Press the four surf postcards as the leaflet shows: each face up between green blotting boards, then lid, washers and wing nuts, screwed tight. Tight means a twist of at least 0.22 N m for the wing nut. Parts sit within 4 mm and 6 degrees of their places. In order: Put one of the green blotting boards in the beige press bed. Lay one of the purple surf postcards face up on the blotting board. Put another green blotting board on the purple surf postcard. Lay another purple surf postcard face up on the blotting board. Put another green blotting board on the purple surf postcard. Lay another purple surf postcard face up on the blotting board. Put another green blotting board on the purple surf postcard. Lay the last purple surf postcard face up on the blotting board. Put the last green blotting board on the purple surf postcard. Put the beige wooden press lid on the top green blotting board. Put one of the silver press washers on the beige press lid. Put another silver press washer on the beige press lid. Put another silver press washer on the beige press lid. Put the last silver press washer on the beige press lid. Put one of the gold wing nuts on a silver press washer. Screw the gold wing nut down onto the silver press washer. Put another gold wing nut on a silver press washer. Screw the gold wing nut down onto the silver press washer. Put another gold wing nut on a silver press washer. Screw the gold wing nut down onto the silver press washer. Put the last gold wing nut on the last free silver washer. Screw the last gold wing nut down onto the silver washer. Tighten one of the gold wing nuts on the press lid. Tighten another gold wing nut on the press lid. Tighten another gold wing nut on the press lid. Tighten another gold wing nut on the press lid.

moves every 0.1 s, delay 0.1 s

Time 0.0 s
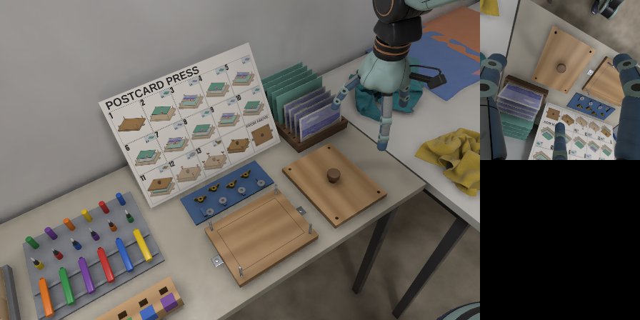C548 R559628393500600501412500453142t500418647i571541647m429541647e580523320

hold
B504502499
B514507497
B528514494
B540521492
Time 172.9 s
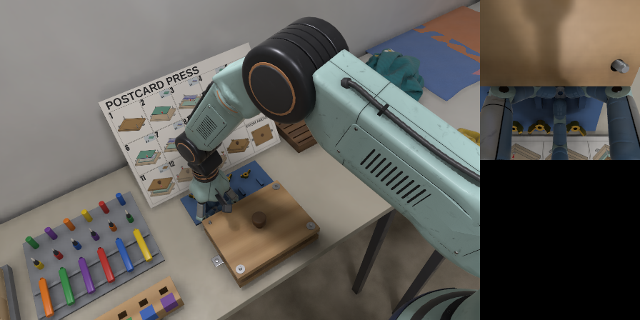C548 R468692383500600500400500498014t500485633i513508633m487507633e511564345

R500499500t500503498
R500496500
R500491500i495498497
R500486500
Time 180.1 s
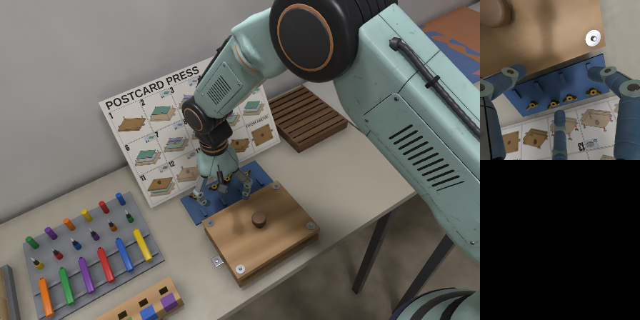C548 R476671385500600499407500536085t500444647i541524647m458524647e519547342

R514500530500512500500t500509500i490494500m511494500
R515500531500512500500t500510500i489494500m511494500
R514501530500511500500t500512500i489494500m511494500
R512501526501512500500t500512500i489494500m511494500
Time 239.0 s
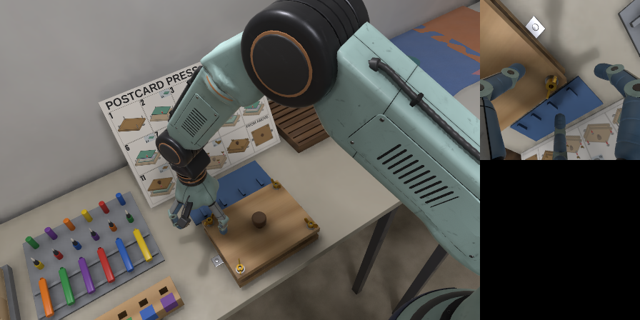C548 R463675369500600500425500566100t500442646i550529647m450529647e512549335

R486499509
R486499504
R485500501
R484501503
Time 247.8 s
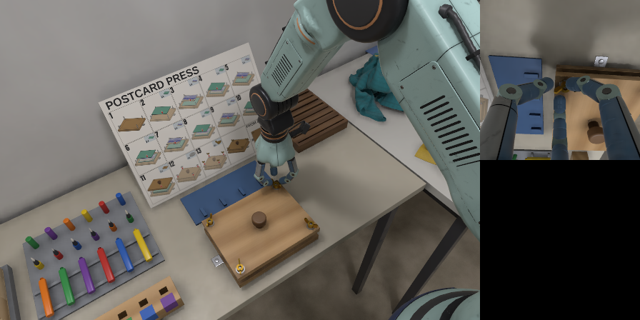C548 R507674393500600500509500400020t500481647i516509646m484509646e535541350

R503502499500540500500
R503499500500539500500
R502499500500529500500
R502500499500524500500
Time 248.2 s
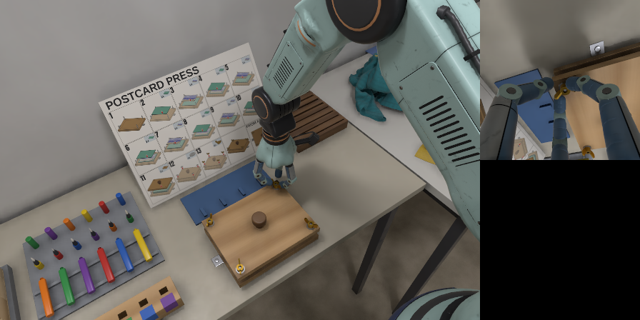C548 R508675393500600500466500406021t500481647i516508646m484510647e535542350

R502500499500523500500i499502501
R502500499500523500500
R501500498500525499500i499503500
R501500497500535499500i498503500m501497500
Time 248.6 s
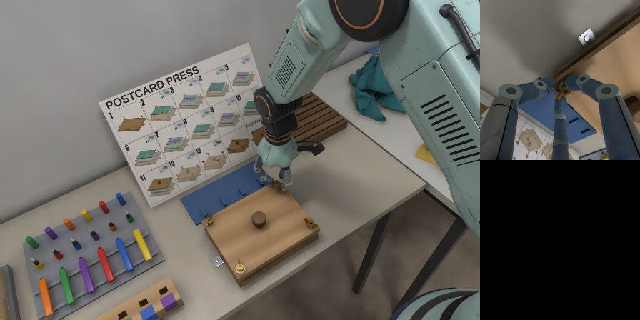C548 R509675392500600500435500424022t500481647i517507647m483511647e536541350

R502500497500545500500i498504500m502497499
R501500497500550500500m502496499
R501500496500552500500i498505500
R500500496500552500500
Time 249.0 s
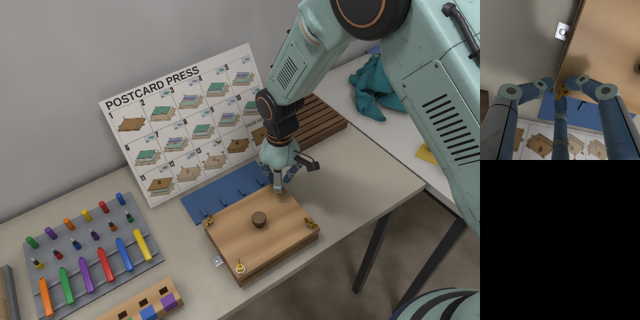C548 R510675391500600500403500476022t500481647i517507647m483511647e536541350

R499500496500551500500i498506500
R498500496500553499500m503495498
R498500497500553499500m503494498
R497500498500552500500i498507500
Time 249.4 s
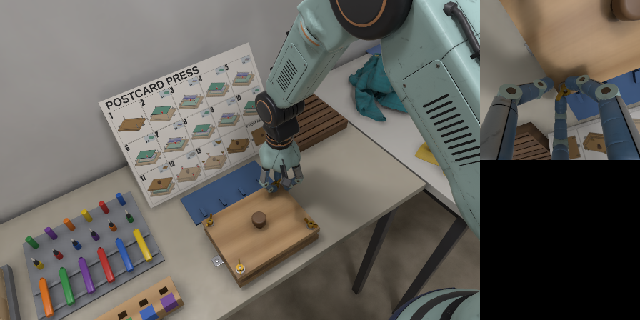C548 R510675389500600500419500559022t500481647i516507647m483512648e535540349

R497500498500552500500m504492498
R496500499500552500500i497508500m504492497
R496500499500552500500i497509500m504491497
R496500500500552500500
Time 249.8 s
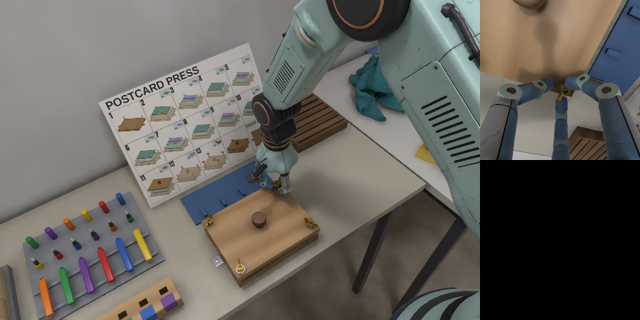C548 R508675388500600500475500597023t500481647i517506646m483513648e535540348

R496500501500552500500i496510500m505489496
R497500502500553500500i496511500
R497500502500551500500m505488496
R498500502500542500500i496513501m505487496
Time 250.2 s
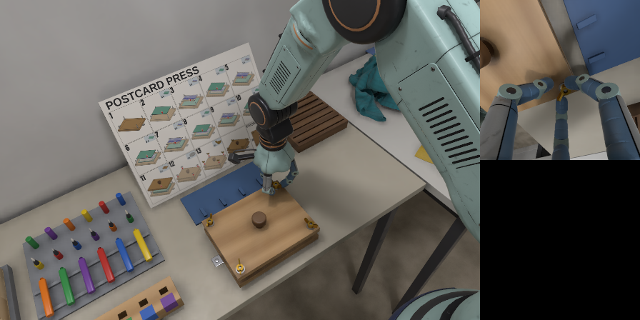C548 R506675388500600500549500587023t500481647i517506646m483513648e534541348

R499500502500534500500m506486495
R499500502500530500500i496514501m506485495
R500500501500527500500i495515500m506484494
R500500501501517500500i496515500
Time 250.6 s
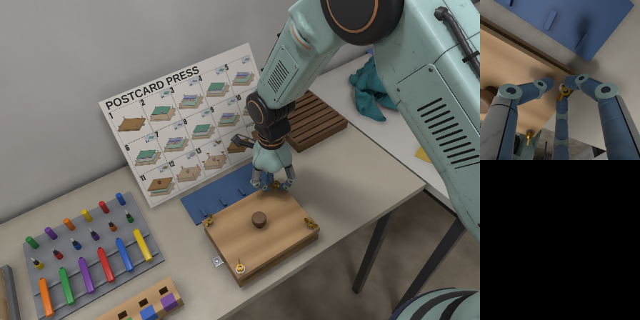C548 R505675389500600500587500550023t500481647i517505646m483514648e533541349

R500500500501507500500m507482494
Ri495520501m508481494
Ri495522501m508480493
R501500499500498500500i494523501m509479493
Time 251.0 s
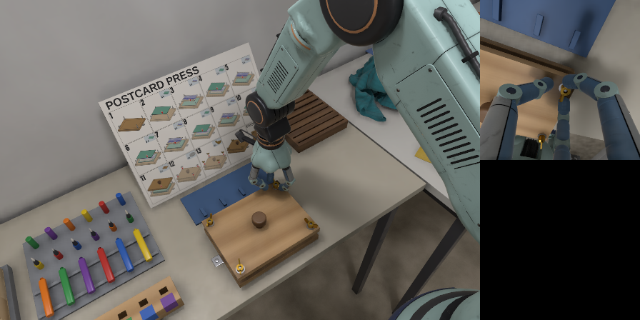C548 R505675390500600500593500537024t500481647i517502645m483517647e533541349

R502500498500479500500i494523501m508476492
R503499497500460500500i494524501m509477492
R503496497500453501500m508477491
R503492498499459501500i494521499m508478491
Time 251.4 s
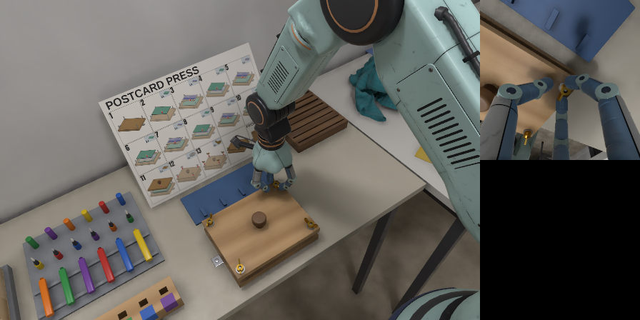C548 R506675389500600500576499564022t500481647i517507647m483512647e533541348

R502485499500476500500
R501480499500489500500i494515498
R504488495500478500500i497502499m503499499
R507496492500459500500i503486501m495512506
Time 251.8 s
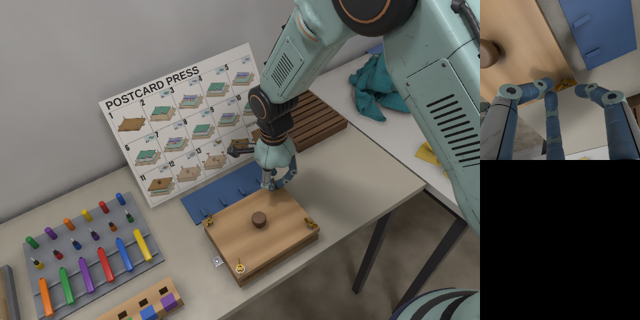C548 R507670388500600500543500590025t500481647i512527646m489491640e536537346

R508500489500450500500i504483501m493515507
R508500489500449500500m495513505
R509500487500449500500i501494499m498508502
R510500486500448500500
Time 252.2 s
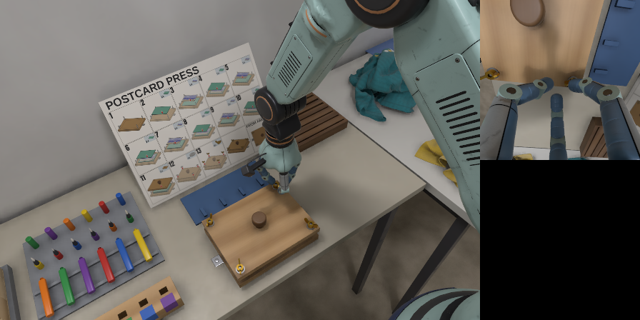C548 R510669383500600500467500594020t500482647i516511647m484506646e538533343

R510500485500449500500
R512500484499448500500
R512500484499448500500
R512500484500448500500
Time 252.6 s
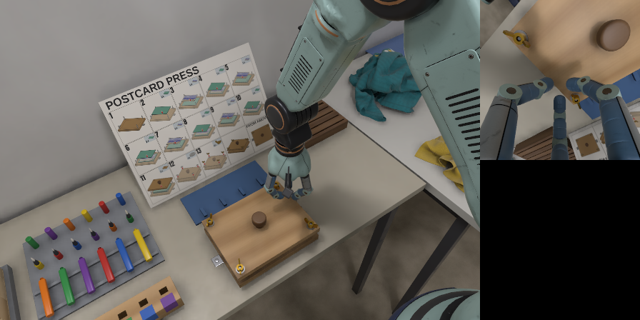C548 R515669376499600500410500544021t500482647i516509646m484509647e540530341

R511500484500448500500
R510499486500448500500
R509500487500448500500
R509500487500449500500
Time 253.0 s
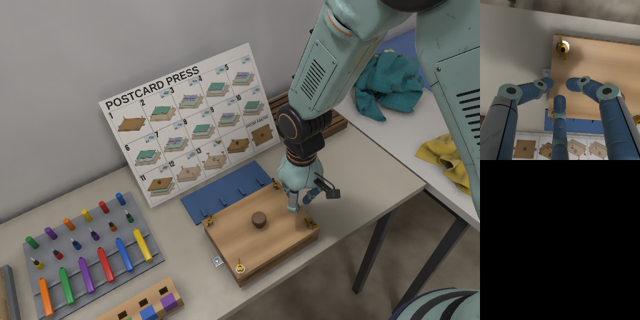C548 R519669371499600500403499477021t500482647i516509646m484509647e541528339

R508500489500448500500
R507500491500448500500
R506500493500447500500
R504500494500448500500
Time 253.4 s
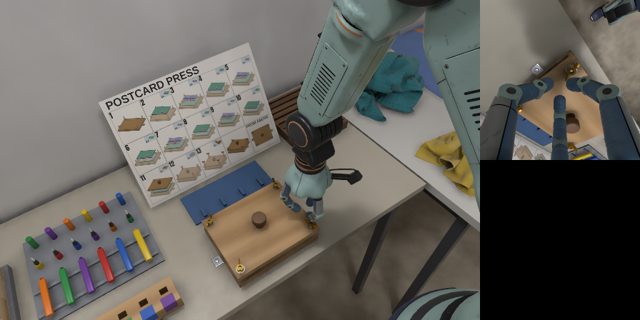C548 R523669366500600500447500415021t500482647i516509646m484509647e542526338

R503500495500448500500
R503500496500452500500
R502500498500470500500
R501500499500489500500
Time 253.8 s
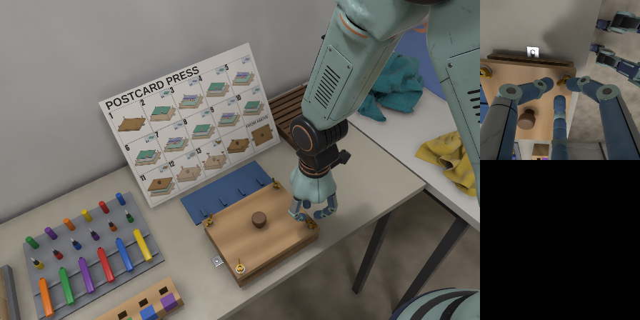C548 R525669363500600500526500403021t500482647i516509646m484509647e543525337

R500500500
hold
hold
hold
R500503500500502500500
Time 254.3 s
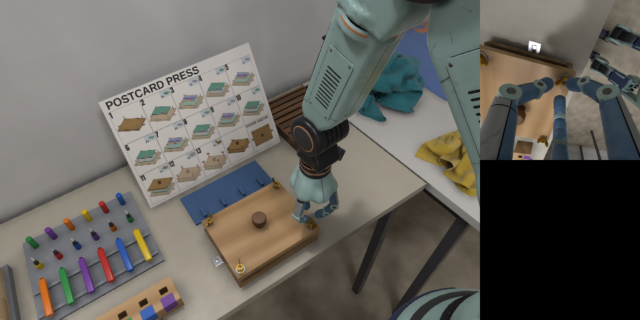C548 R525669363500600500530500405021t500482647i516509646m484509647e543525337

R500507500500503500500
R500511500500504500500
R501513500500505500500
R501511500
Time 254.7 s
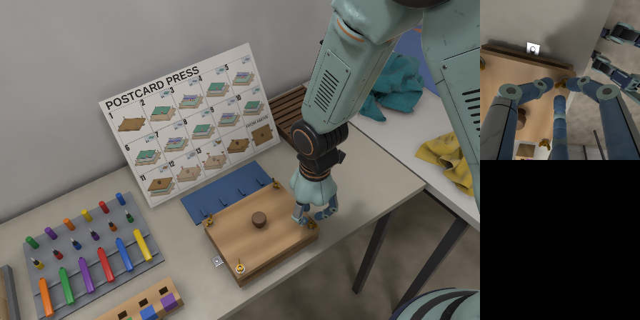C548 R525672363500600500526500403021t500482647i516509646m484509647e541527339

R500508500500505500500
R502504500500522500500
R503502500500540500500
R503500499500539500500
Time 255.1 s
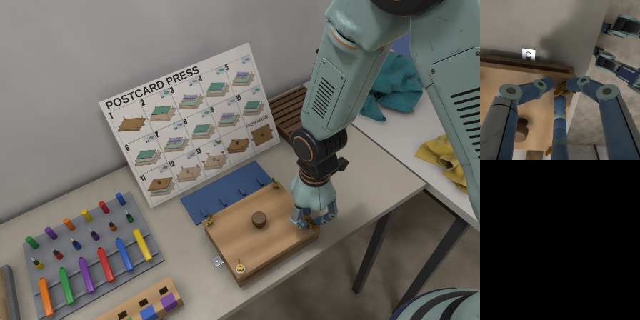C548 R525675363500600500501500400021t500482647i516509646m484509647e540530341

R503500499500530500500
R502500499500524499500
R502500499500523499500i500502501
R501500499500523500500
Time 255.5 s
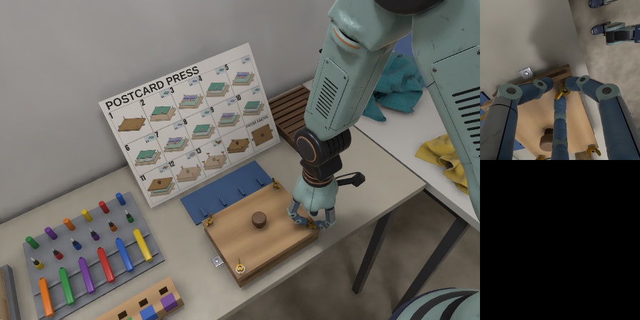C548 R526675363500600500457500410021t500482647i516508646m483510647e541530341

R502500499500525500500
R502500498500535500500i500503501m501499500
R502500497500546500500
R502500497500551500500m502499499
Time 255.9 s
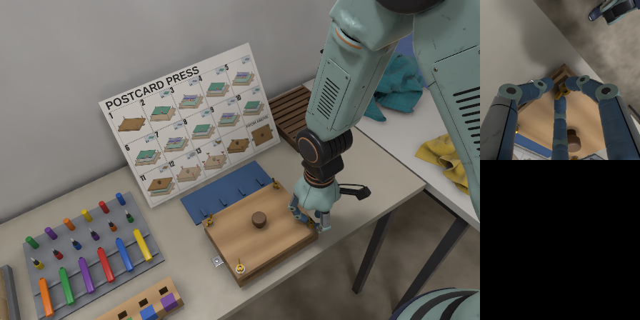C548 R527675362500600500426500432022t500481647i516508647m483510647e541529341

R501500496500552499500i499503500
R500500496500553499500i499503500m502498499
R500500496500552500500
R499500496500552500500i499504500
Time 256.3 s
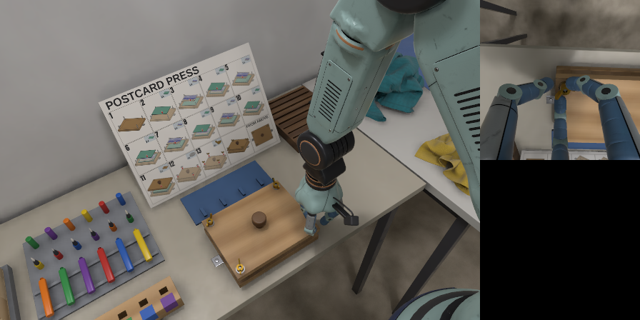C548 R528675361500600500400500504021t500481647i516508647m484510647e541529341

R498500496500553500500
R497500497500553500500
R496500498500553500500m502497499
R496500498500554500500
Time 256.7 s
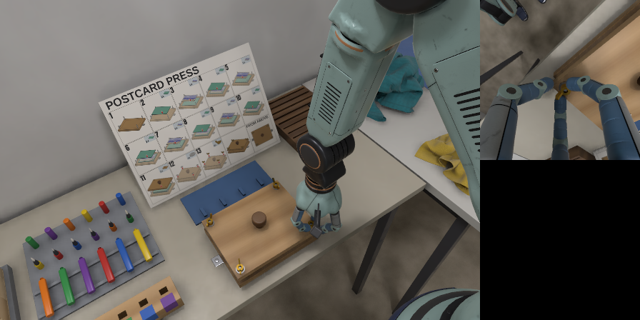C548 R527675359500600500432500573022t500481647i516509647m484510647e540529340

R496500499500553500500
R496500500500553500500i499504500
R496500501500554499500m503495498
R496500501500554499500i498506500
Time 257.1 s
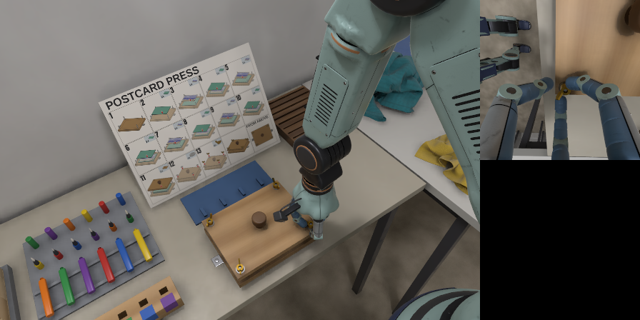C548 R525675359500600500515500599022t500481647i517507647m483512647e539529339

R496500502500551500500m503494498
R498500502500543500500i497508500
R499500502500533500500i497509500m504491497
R499500501501529500500
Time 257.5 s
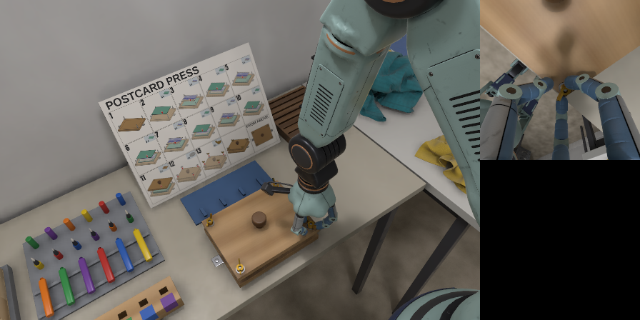C548 R524675359500600500570500571023t500481647i517505646m483513647e538529340

R499500501501527500500m504490497
R500500501500517500500i497511501m504489497
Rm504488496
Ri496512501m505487496
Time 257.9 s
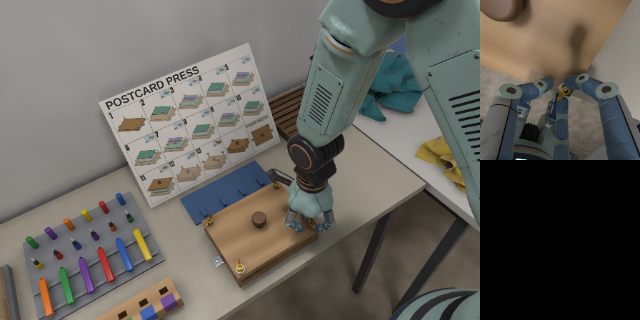C548 R523675360500600500591500542023t500481647i518505646m483514647e538530340

Ri496513501m505486496
Rm505485496
Ri495514500m505485495
Rm505485495
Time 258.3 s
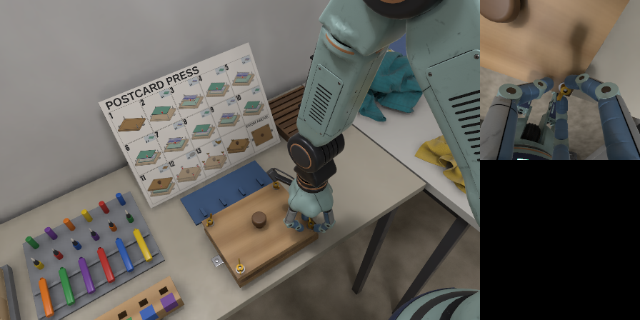C548 R523675360500600500591500542023t500481647i518505646m483513647e538530340

Ri495515500m505485495
R500500500500502500500i495516500m505485495
R500500500500508500500i494516500m506485494
R500500501500516500500m506485494
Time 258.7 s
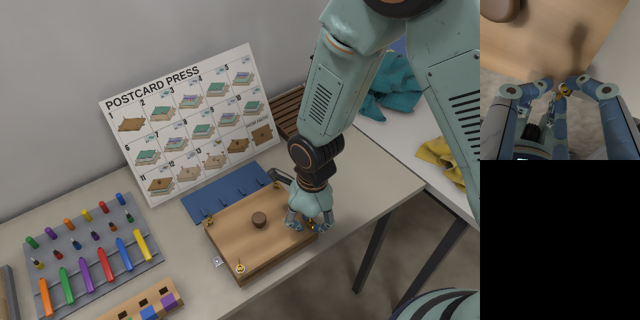C548 R523675360500600500591500540022t500481647i517508646m483511647e538530340

R500500501500521500500i494515500
R500500501500521500500i494516500m506485494
R500500501500515500500
Rm507484494
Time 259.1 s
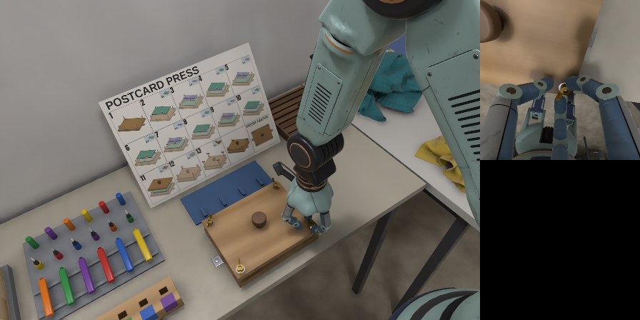C548 R523676361500600500599500514022t500481647i517508646m483511647e538530340

hold
Ri494517500
R500500499500502500500
R500500500500508500500m508483493
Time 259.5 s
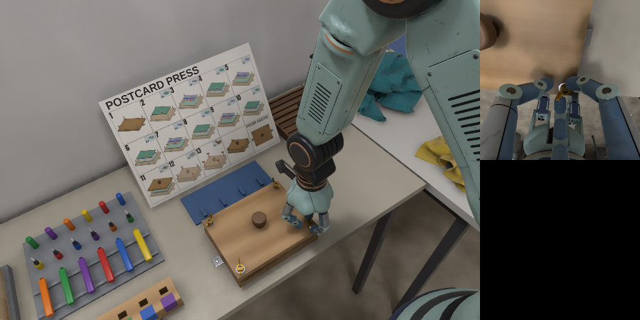C548 R523675361500600500599500512022t500481647i516508647m483511647e538530340

R500500501500515500500
R500500501500519500500
R500500501500520500500i494517499
R501500501500520500500
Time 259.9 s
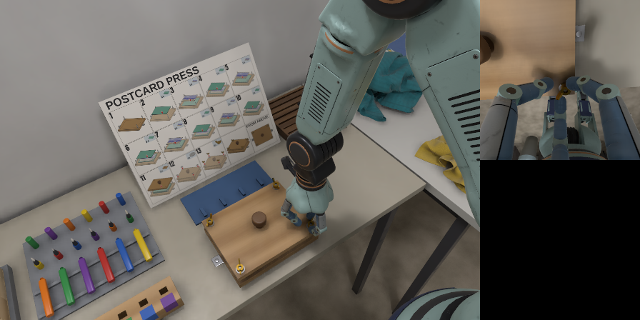C548 R523675361500600500600500491022t500481647i516509647m483511647e538530340

R501500501500520500500m508482492
R500500500500514500500m509482492
hold
Ri493518499
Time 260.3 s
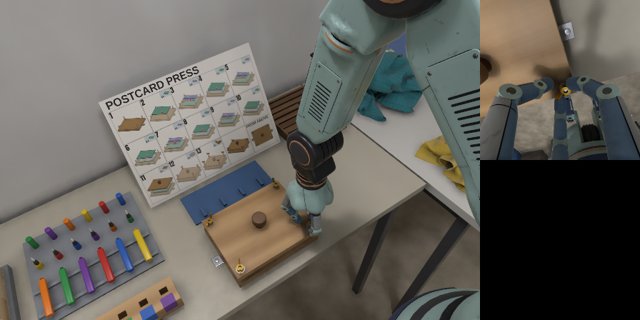C548 R523676362500600500595500470022t500481647i517509647m483511647e538530340

hold
R500500500500502500500m509481492
R501500500500511500500
R501499501500522500500
R501499501500527500500m510481491
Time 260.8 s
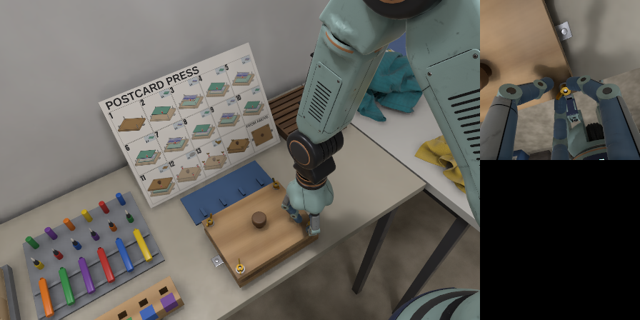C548 R523676362500600500592500460022t500481647i517509646m483510647e539530340

R501500501500528500500i492518499
R501500501500520500500
Rm510480491
hold
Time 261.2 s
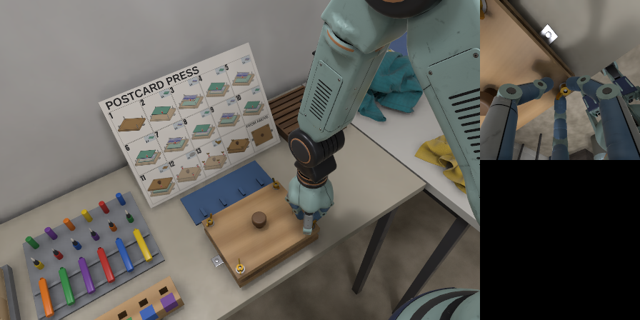C548 R524676363500600500575500434022t500481647i516508646m483510647e539530341

Ri492519500
R500500499500500500500i492519499m510480490
R499500498500484500500
R498499497500464500500m511480490
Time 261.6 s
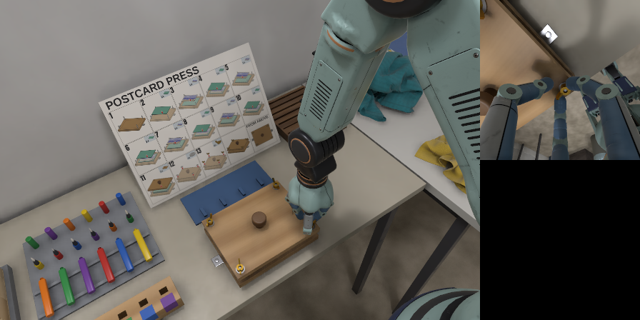C548 R524676362500600500578500437022t500481647i516509647m483510647e539530341

R498496497500464500500i492518499
R499492498500478501500
R500486499500490501500i493514498
R501481499500496500500i493510498m509488493
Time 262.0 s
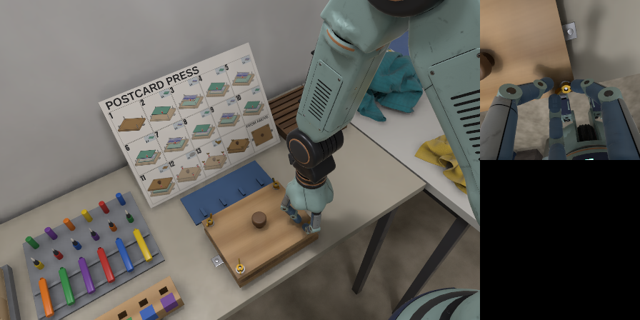C548 R523672362500600500598500478023t500481647i513523648m488495641e540528338

R502487499500482500500i495502498m501503501
R503495500500462500500i503489500m494515507
R503499500500450500500i505487500m493517507
R504500500500446500500i505489501
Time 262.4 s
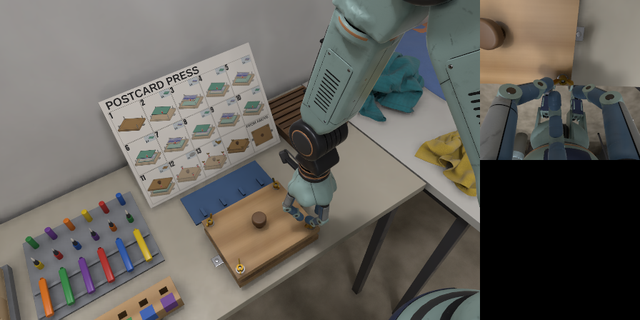C548 R524669361500600500597500526019t500481647i512518646m487504645e542525336

R504500500500447500500i504492500m497506502
R504500499500447500500
R504500499500447500500
R504500499499446500500
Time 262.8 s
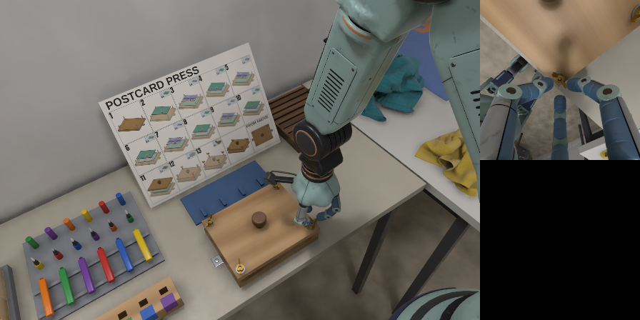C548 R526669361500600500557500582021t500481647i516510646m485509646e543525336

R503500499499446500500
R502500500500446500500
R501500500500447500500
R501500500500447500500
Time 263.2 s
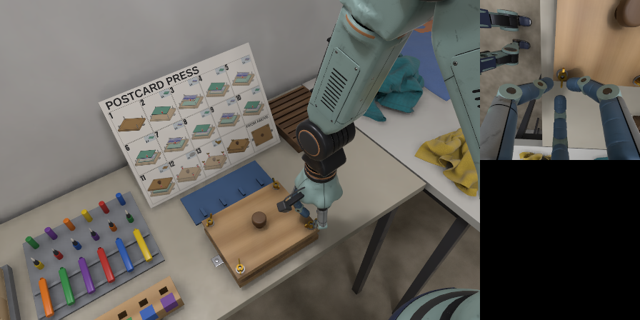C548 R527669361500600500471500596021t500481647i516510646m485509646e543524336

R501501500500446500500
R501500500500446500500
R501500500499447500500
R502500500499449500500
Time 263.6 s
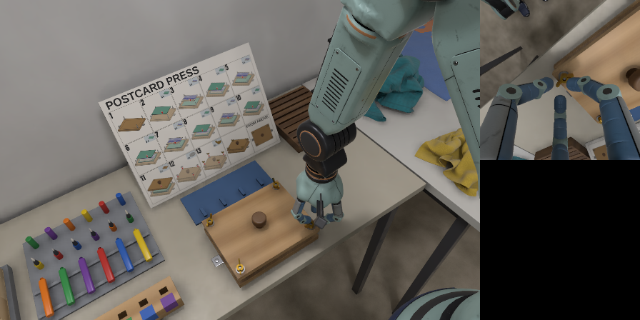C548 R527669361500600500415500553021t500481647i516510646m485509646e543524336

R501500500500465500500
R500500500500485500500
hold
hold
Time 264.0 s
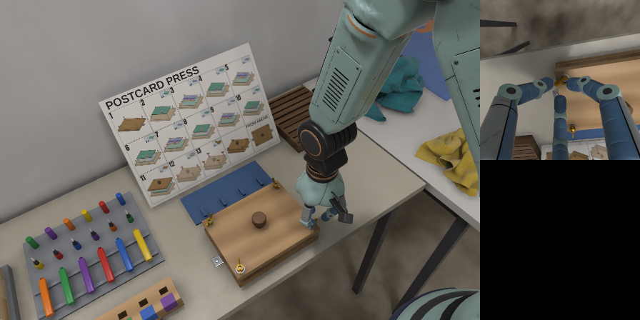C548 R528669361500600500401500514021t500481647i516510646m485509646e544524336

R501503500500500500500
R501507500
R500511500500499500500
R499513500
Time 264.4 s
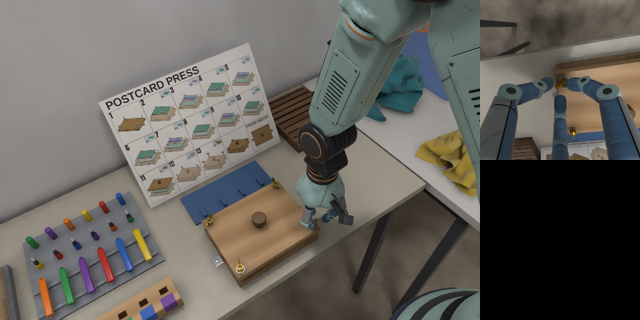C548 R528672361500600500401500513021t500481647i516510646m485509646e542526338

R500512500500499500500
R500508500501503500500
R500504498501522500500
R499501496500539500500
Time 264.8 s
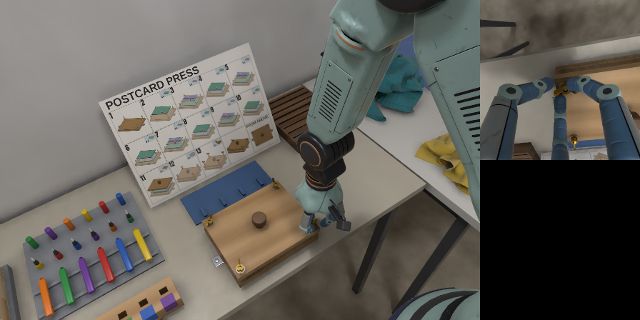C548 R528676360500600500403500526021t500481647i516510646m485509646e541529341

R499500497500532500500
R499500499500516500500
R500500500500507500500m500499500
R500500500500506500500m500498500
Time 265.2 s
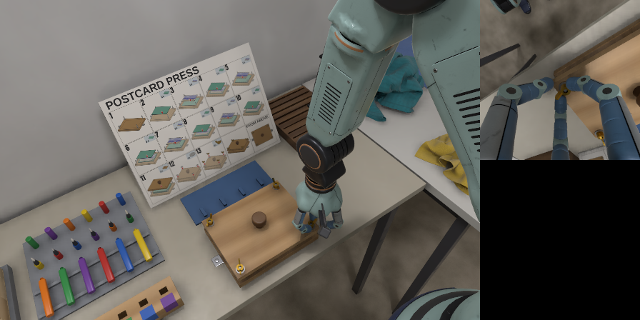C548 R527676360500600500416500555022t500481647i517508646m484511647e540529340

R500500500500506500500
R500500500500506500500i499501501
R500500500500506500500i499502501m501497499
R500500499500505500500m501496499
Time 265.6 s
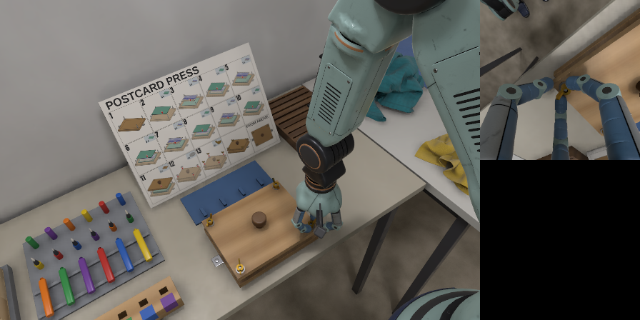C548 R527675359500600500422500562022t500481647i517507647m484511647e540529340

R500500499500505500500i498503500
R500500500500506500500i498504500m501495499
R500500500500507500500
R500500500500506500500i497505500m502494498
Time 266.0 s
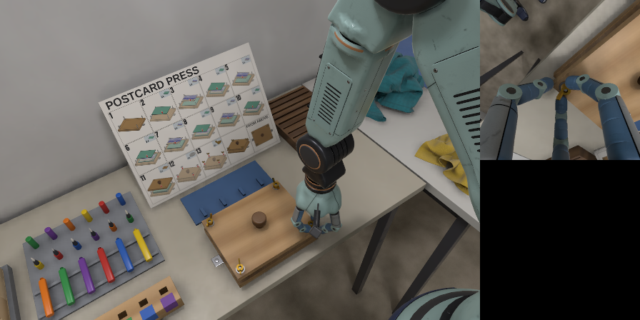C548 R527675359500600500426500568023t500481647i517507647m483512647e540529340

R500501500500506500500m502493498
R500501500500506500500i497506500m502492498
R500500500500506500500i496507500m502491498
R500500500500506500500m502490498
